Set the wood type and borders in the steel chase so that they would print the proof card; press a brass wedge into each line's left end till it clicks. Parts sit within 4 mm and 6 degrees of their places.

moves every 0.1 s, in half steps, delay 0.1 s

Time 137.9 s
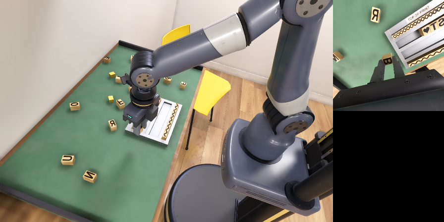C547 R495638350500600500561500579023e562527352

R517506559500594500500
R519512560500594500500
R517520559500592500500
R515526555500586500500
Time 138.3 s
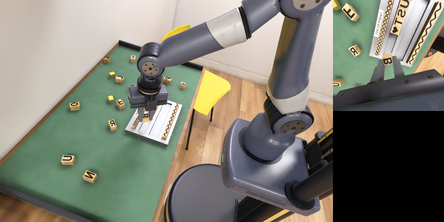C547 R499640363500600500598500520023e563526357

R512526543501562498500
R509520527503540500500
R506510512502518501500
hold
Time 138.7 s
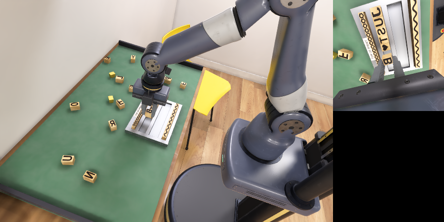C547 R501645372500600500596500471023e561528361

hold
hold
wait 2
R501500498
hold
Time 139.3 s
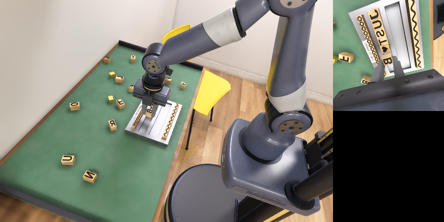C547 R502645373500600500595500469023e561528361

hold
hold
R502512501
R500524500
R500528500
